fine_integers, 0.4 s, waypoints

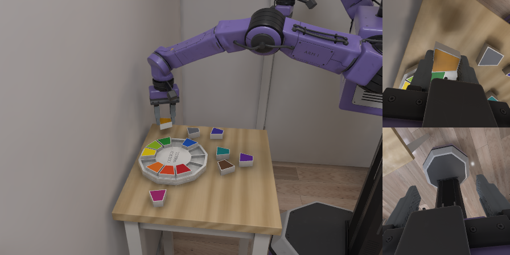R 355 -56 293, 0 0 -100, 0 -100 0, 94. L 658 278 75, 0 0 -100, -82 -57 -1, 41. Camera 204 1088 606, 34 -78 -52, -92 -40 -1
35495,-5586,29325,-31405,21,-12,9400,65771,27771,7473,-27756,14605,-45,4072

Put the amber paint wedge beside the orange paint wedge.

35509,-5525,29325,-31413,29,-14,9400,63258,40609,8092,-28767,12615,-33,2772
